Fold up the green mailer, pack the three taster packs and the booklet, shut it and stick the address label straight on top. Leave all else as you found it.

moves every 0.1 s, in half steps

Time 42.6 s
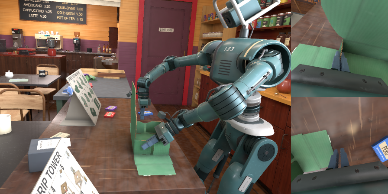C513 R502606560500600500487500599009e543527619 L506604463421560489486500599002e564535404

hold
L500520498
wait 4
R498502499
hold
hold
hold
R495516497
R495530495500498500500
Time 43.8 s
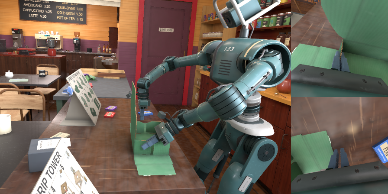C513 R501608560500600500487500599009e543527618 L506604463421560489486500599002e564535404

R497528495
R499518494
R498510490
R499504486
R501502481e491496490
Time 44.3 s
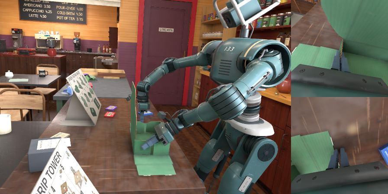C513 R502612558500600500486500599008e541530616 L506604463421560489486500599002e564535404

R501502479
R501502479
hold
hold
R501486481
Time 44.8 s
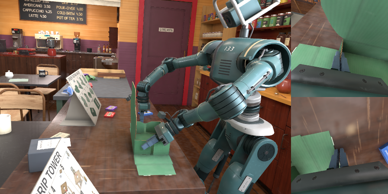C513 R502612557500600502487498599006e540529615 L506604463421560489486500599002e564535404

R502470477
R502462475
R503462472
R503464470 L499518502
R502468467
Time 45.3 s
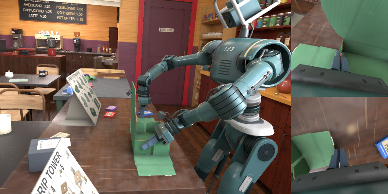C513 R502602554500600502486498599006e540526615 L505604462421560488486500599002e564535404

R501474465 L499520502
R503480470
R499488494
R495496520
R493516539
